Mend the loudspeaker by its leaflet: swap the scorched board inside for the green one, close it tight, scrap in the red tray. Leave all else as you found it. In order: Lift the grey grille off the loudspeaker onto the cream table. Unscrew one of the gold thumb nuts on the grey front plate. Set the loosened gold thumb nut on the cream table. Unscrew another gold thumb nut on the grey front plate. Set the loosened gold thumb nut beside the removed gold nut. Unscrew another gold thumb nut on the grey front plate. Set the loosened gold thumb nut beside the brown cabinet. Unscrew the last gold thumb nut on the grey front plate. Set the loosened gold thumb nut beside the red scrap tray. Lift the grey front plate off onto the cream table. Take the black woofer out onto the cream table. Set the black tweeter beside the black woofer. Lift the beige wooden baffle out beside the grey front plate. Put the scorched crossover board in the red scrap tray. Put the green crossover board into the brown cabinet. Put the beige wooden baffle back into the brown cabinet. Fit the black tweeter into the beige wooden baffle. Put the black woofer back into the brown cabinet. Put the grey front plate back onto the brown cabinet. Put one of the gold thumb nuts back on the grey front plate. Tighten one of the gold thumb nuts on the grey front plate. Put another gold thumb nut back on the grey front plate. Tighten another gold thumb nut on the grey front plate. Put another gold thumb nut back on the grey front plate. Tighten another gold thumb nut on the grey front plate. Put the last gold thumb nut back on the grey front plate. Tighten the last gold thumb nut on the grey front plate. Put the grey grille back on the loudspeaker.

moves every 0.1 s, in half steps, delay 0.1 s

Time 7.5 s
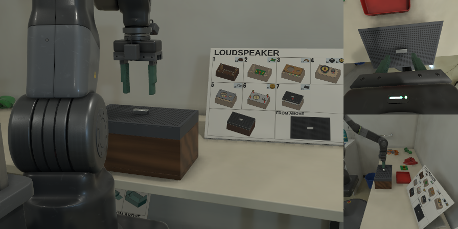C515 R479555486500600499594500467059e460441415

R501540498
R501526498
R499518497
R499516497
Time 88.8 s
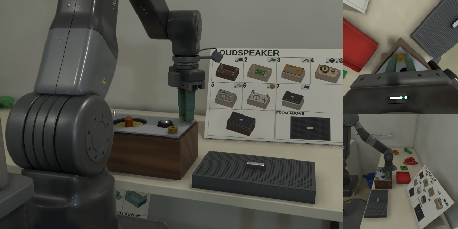C515 R508570490500600500569500428023e473448431

R499500497500388500500
R499500497500390500500
R499500497500390500500
R499500496500388500500
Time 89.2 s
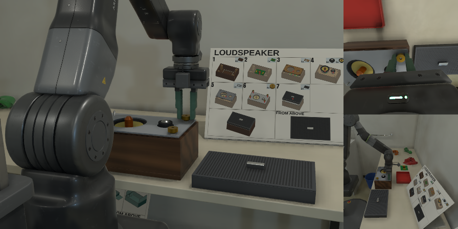C515 R508570490500600500600500491023e473448431

R499500496500388500500
R499500496500390500500
R501500496500390500500
R501500496500388500500
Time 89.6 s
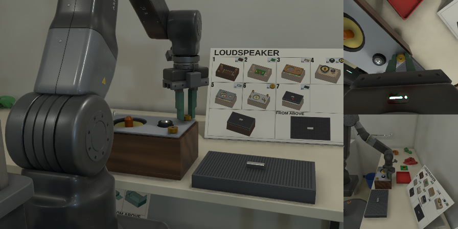C515 R508570490500600500567500574023e473448431

R501500496500388500500
R501500496500390500500
R501500498500390500500
R501500498500388500500
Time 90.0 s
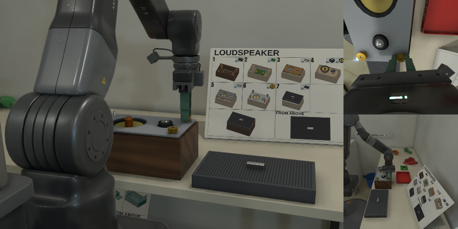C515 R508569490499600500501500600023e473448431

R501500498500388500500
R501500498500390500500
R501500498500398500514
R501500498500434500511
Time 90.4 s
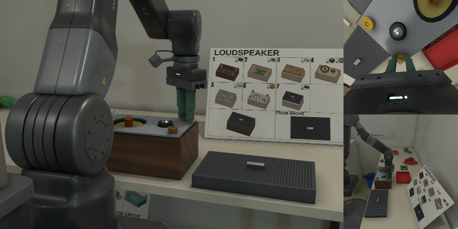C515 R508569489500600499422500563023e473448431

hold
hold
R501500498500508500500
R501498498500546500500
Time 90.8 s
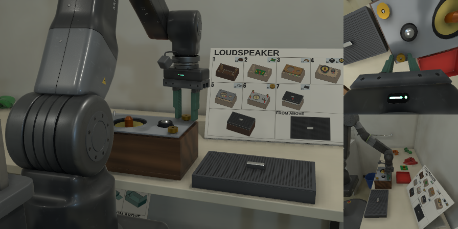C515 R508570489500600499416500554034e473448431

R498498499501586498500
R498498499501606498500
R499498497502610501500
R501498498502612501500
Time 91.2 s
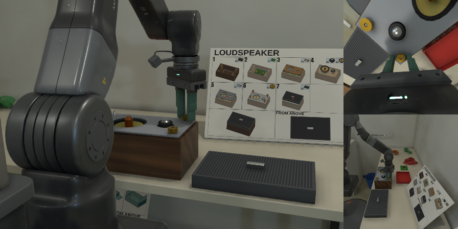C515 R508570489500600500473500596034e473448431

R501500498500612500500
R498500499498610499500
R498498499500610500500
R499498497500612500500
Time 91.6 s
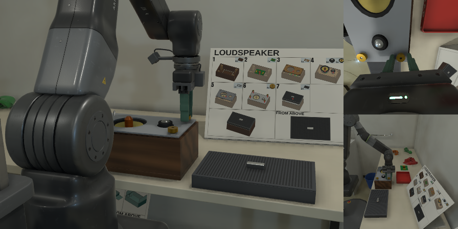C515 R508570490500600500544500590034e473448431

R499498497500612500500
R501500498500610500500
R501500498500610500500
R499498497500610500500
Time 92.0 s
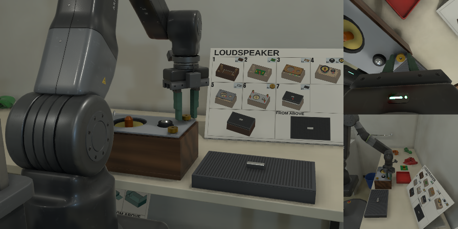C515 R508570490500600500596500529034e473448431

R498498499500610500500
R498498499500612500500
R501500498500612500500
R499498497500610500500
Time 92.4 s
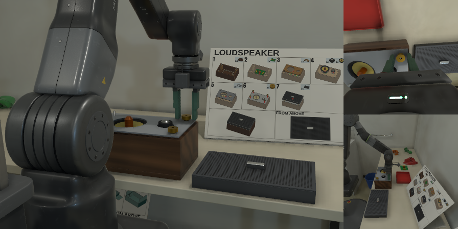C515 R508570490500600500581500441034e473448431

R499498497500610500500
R499498497500612500500
R501500498500612500500
R501500498500610500500
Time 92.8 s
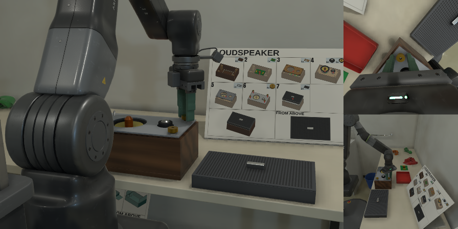C515 R508570489500600500511500401034e473448431

R498498499500610500500
R498498499501610498500
R499498497501610498500
R499498497500612500500
